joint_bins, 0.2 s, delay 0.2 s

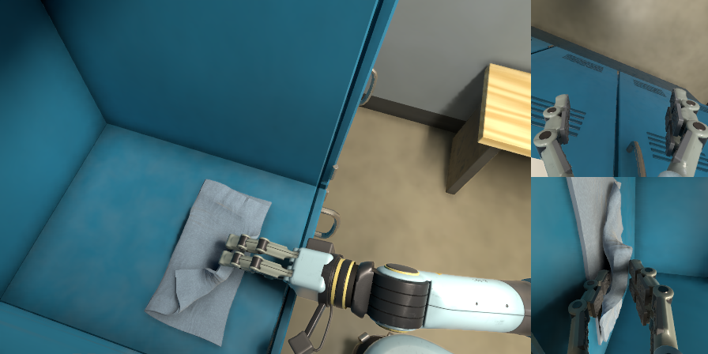R joints -1 -7 109 -37 -38 119, 560 -285 1045, 90 -34 -28, 26 -10 96, 25. L joints 23 0 77 0 -100 0, 501 241 879, 0 0 -100, 0 100 0, 104. Torso joints 583. Camera 540 -108 1636, -5 -46 -89, -100 4 3

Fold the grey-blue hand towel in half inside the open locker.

133 128 134 145 103 112 62 128 128 128 128 128 128 255 128
